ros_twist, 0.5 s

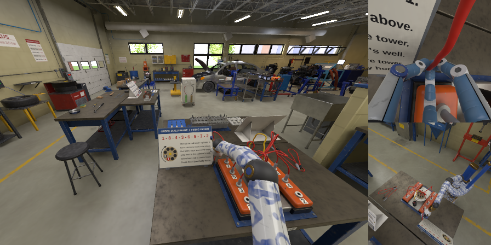R 807 113 115, 66 -3 -75, 2 -100 5, 0, tips 0 -8 147, 5 4 145, -8 6 148. Base. Camera 29 174 752, 86 22 -46, 25 -97 0

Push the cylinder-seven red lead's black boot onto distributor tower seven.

twist: {linear: {x: -0.044, y: 0.006, z: 0.019}, angular: {x: 0.00, y: 0.00, z: -0.01}}
gripper: {position: 0.006}
thumb: {thumb_x: 0.000, thumb_y: 0.000, thumb_z: 0.000}
index: {index_x: 0.000, index_y: 0.000, index_z: 0.000}
middle: {middle_x: 0.000, middle_y: 0.000, middle_z: 0.000}
cmd_vel: {linear: {x: 0.000, y: 0.000}, angular: {z: 0.000}}
